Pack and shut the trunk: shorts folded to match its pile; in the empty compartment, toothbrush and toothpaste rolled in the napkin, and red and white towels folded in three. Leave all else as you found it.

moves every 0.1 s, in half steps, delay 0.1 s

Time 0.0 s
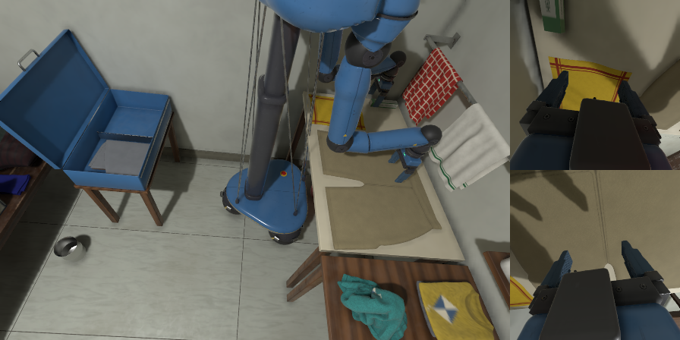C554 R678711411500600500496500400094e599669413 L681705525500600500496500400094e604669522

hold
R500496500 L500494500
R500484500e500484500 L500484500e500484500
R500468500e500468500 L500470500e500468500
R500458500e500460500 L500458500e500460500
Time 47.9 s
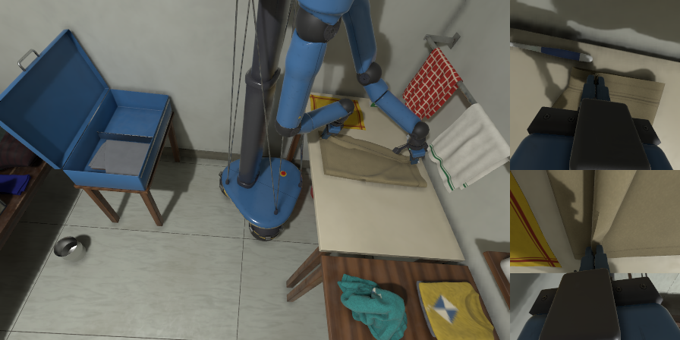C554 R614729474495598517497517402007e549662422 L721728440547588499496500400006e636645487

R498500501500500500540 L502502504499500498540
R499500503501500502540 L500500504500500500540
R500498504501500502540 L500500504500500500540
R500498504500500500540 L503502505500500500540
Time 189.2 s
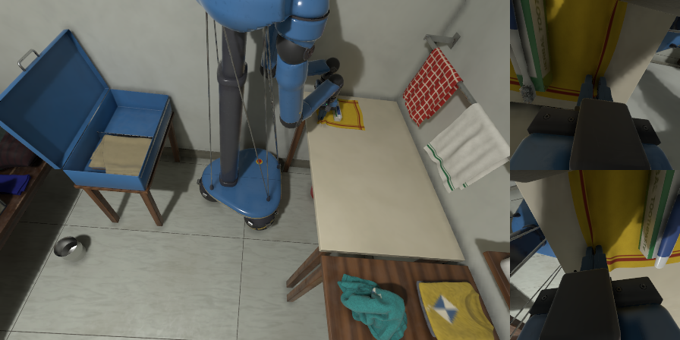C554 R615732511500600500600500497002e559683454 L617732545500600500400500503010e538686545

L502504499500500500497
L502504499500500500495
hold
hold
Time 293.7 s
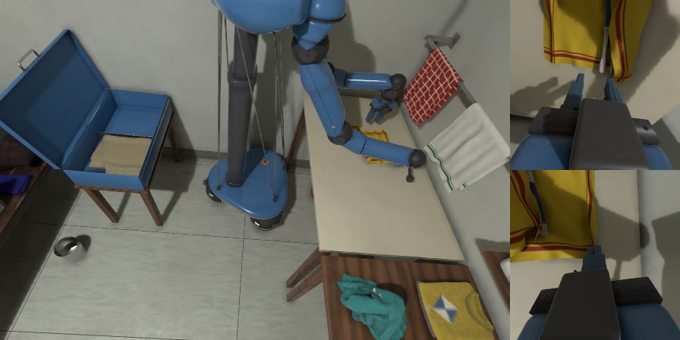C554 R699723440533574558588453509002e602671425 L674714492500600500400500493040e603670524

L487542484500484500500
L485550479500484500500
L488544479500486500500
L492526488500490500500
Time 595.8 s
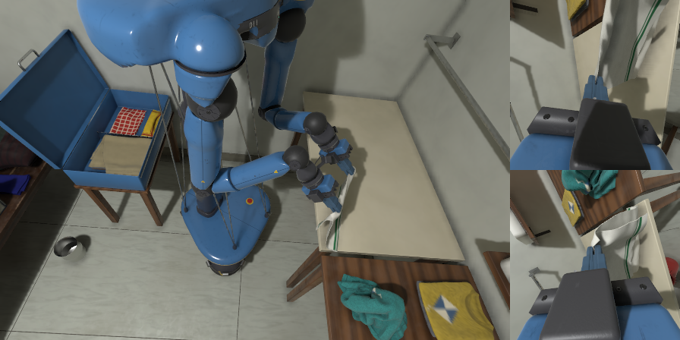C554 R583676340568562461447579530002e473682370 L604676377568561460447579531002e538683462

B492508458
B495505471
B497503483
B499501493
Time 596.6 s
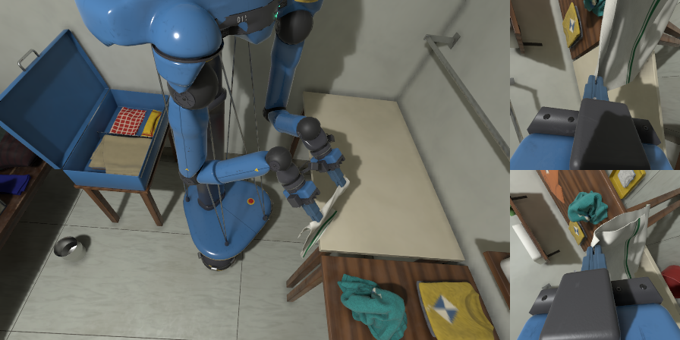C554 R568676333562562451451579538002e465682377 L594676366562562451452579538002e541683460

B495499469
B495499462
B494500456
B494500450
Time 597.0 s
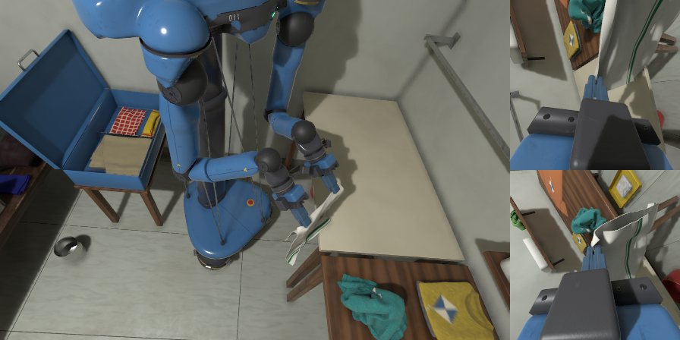C554 R558676328557562446455579542002e459682381 L586676358557561446456579542002e542683457

B493499445
B492500441
B491500436
B491500432
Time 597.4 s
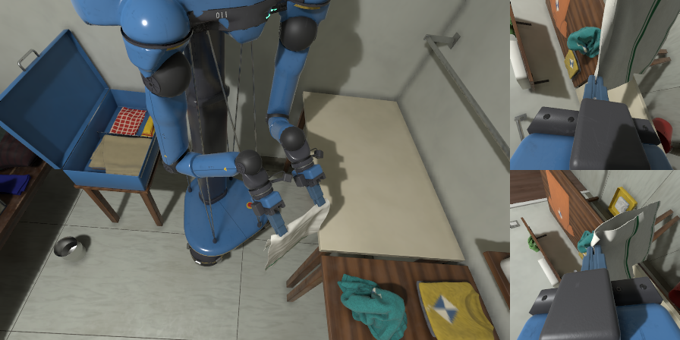C554 R534676319546562436464579550002e446682392 L568676344545562436465579550002e544683448

B490499429
B490499425
B490500422
B489500420
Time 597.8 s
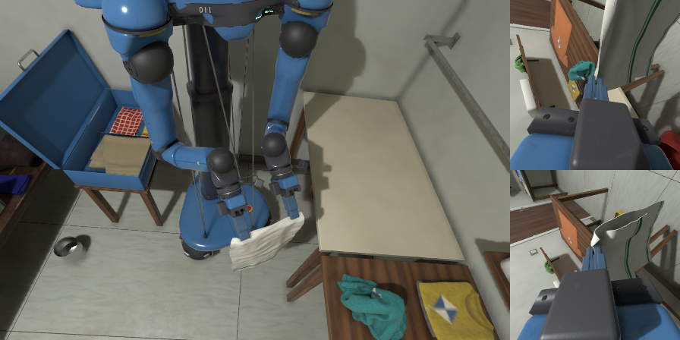C554 R508676315532562428474579556002e438682402 L547676333532562428475579556002e543683441

B489500420
B489500418
B489500418
B489499418
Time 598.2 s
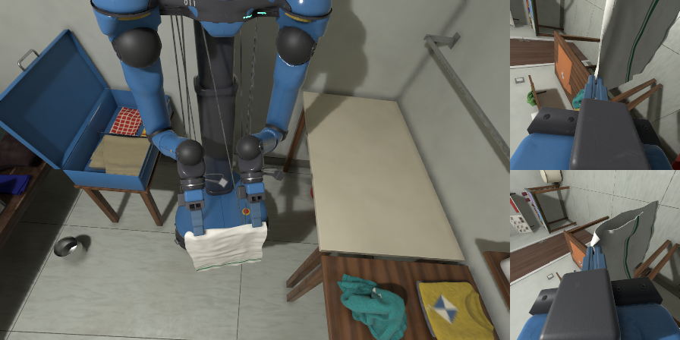C554 R476676318513562422489579561002e429682420 L517676325513562422490579561002e541683431

B489499418
B489499420
B489500422
B490500424
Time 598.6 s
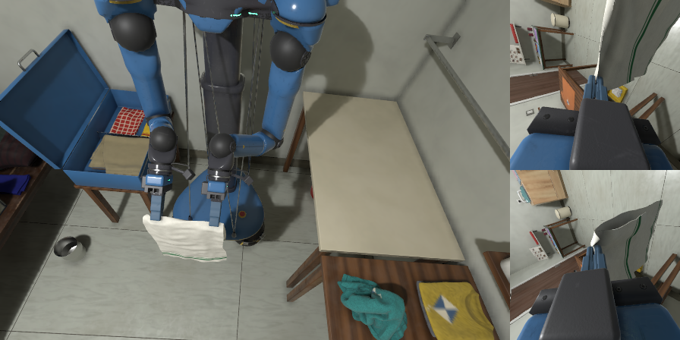C554 R440676331491562422507579561002e424682444 L482676326491562422508579561002e534683420

B490500427
B491500431
B491500435
B492499439
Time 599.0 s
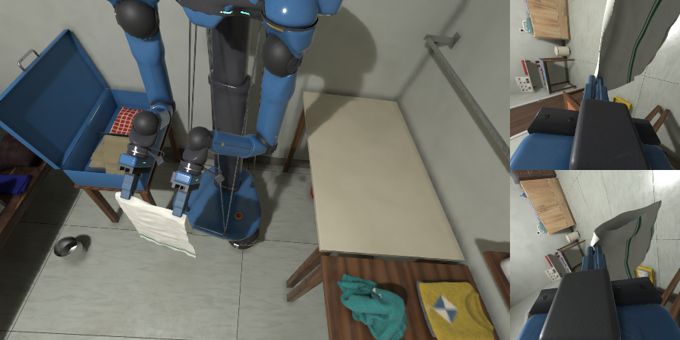C554 R417676348474562426520579558002e426682461 L456676334473562426521579558002e528683413

B492499443
B493499448
B494500454
B495500460
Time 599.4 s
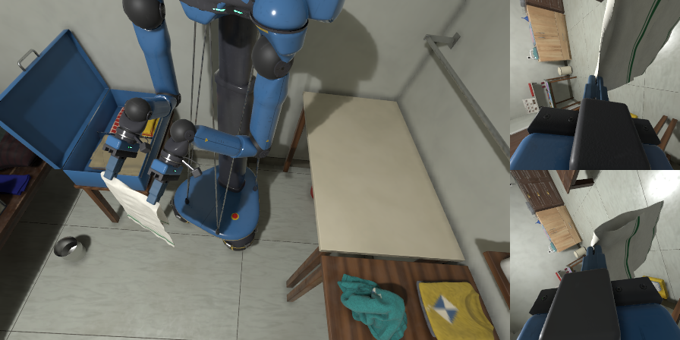C554 R401676364461562431530579554002e429682473 L437676343461561431531579553002e522683410

B495500466
B496499472
B497500479
B498500485
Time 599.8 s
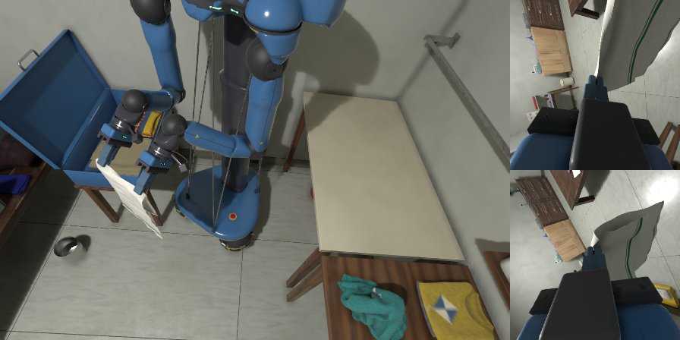C554 R394676373455562435535579551002e431682479 L429676350455562435535579550002e519683409

B499500492
B500499496
B501498492
B501495482
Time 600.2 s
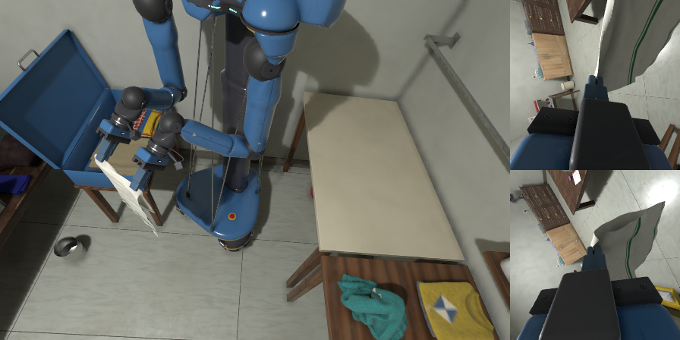C554 R391676377453562437536579550002e432682481 L425676352453562437537579549002e517683408

B501492472
B502489463
B502486455
B502484447
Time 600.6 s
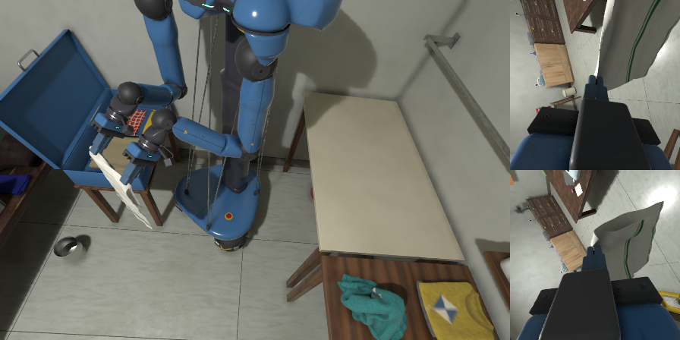C554 R381676388447562442541579546002e431682489 L412676360447561442542579545002e508683407

B503482440
B503481433
B503479429
B503478425
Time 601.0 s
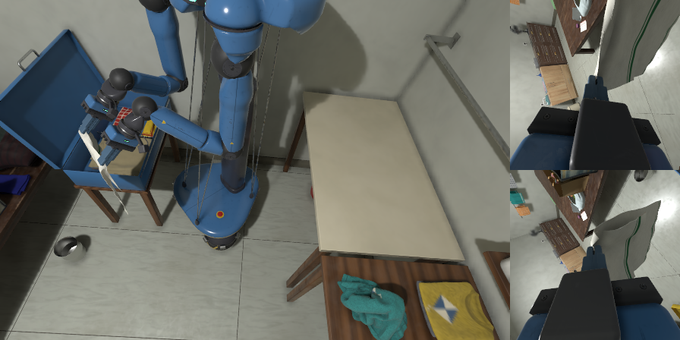C554 R362676414437562453549579537002e432682504 L387676381437562453550579537002e490683408

B503477423
B502477422
B503477422
B503478424
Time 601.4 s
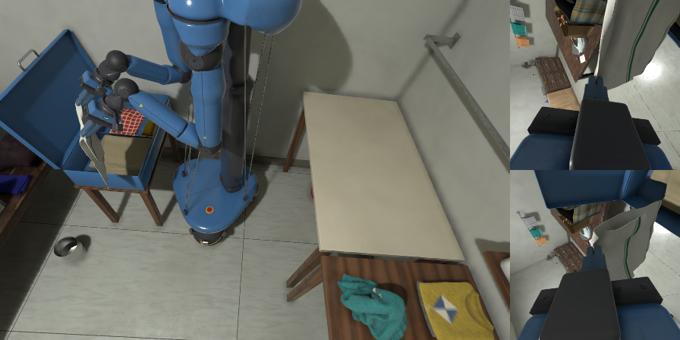C554 R347676451427562469557579524002e436682521 L363676412427562470557579524002e469683414

B503479426
B503480431
R502498499500502500500 B503481436
B502483443
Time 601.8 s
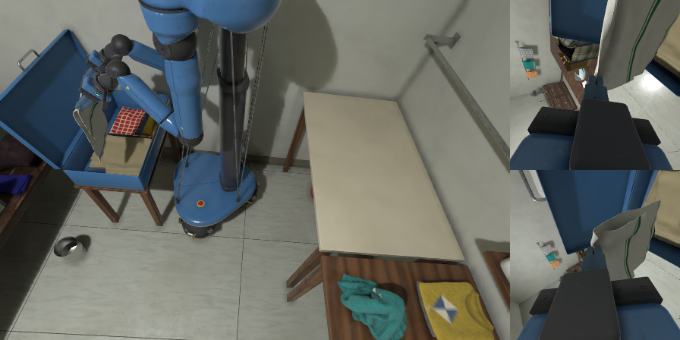C554 R341676487422562486561579511002e443682535 L348676445422562487561579510002e453683423

B502485450
B502488458
R502500499500500500500 B502490466
B501493476
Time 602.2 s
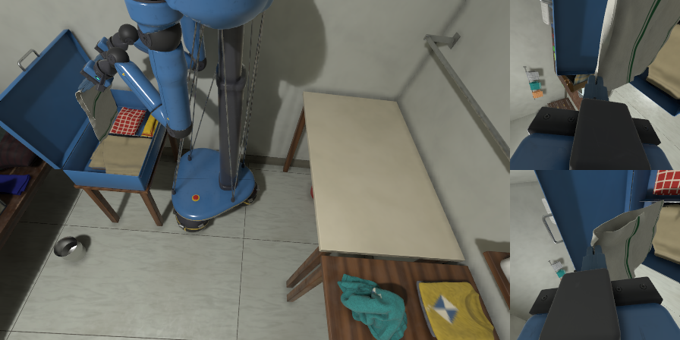C554 R342676509421562497562579502002e448682542 L344676467421562497561579502002e445683429

B501496486
hold
R501498497
hold
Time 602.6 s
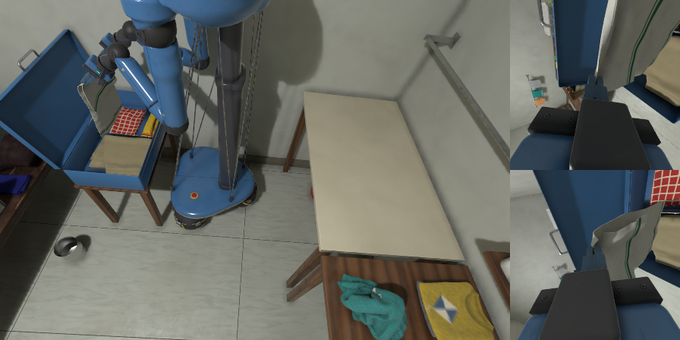C554 R343676517421562501562579499002e451682544 L342676475421562501562579499002e442683432

hold
hold
hold
hold
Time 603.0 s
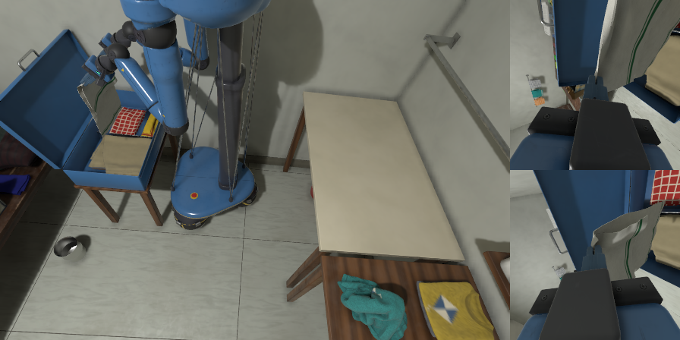C554 R343676516421562501562579499002e451682544 L342676474421562501562579499002e442683432

hold
hold
hold
hold
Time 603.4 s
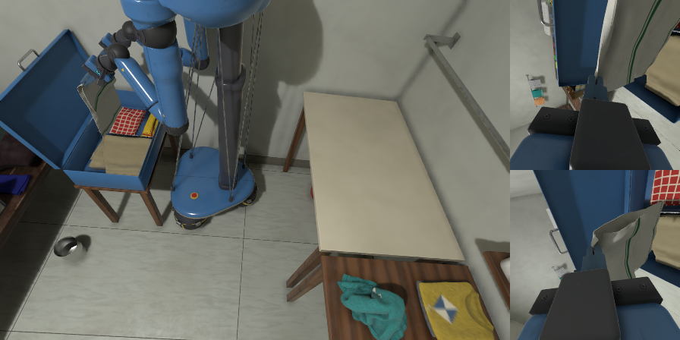C554 R343676516421562501562579499002e451682544 L342676474421562501562579499002e442683432

hold
hold
hold
hold
